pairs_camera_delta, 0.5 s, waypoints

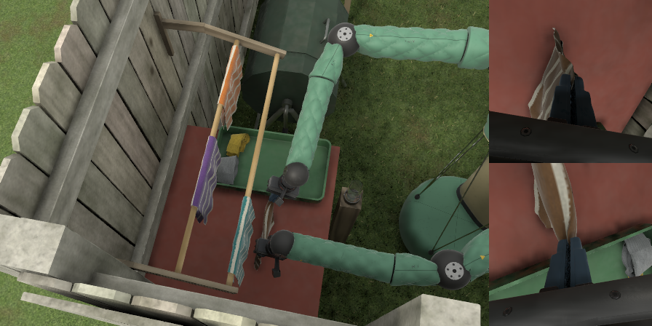R 109 135 1743, -33 46 82, -93 -32 -19, 3. L 63 327 1658, -30 33 90, -93 -29 -21, 3. Base. Camera 1820, -8 -41 -91

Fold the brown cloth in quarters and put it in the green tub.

R: position x=+60 y=+26 z=+26 rotation rx=+1.0 ry=-3.3 rz=+1.8 grip=+3 | L: position x=+59 y=+26 z=+25 rotation rx=+0.8 ry=-3.0 rz=+1.7 grip=-2 | base forward=+0 left=+0 turn_left=+0.0
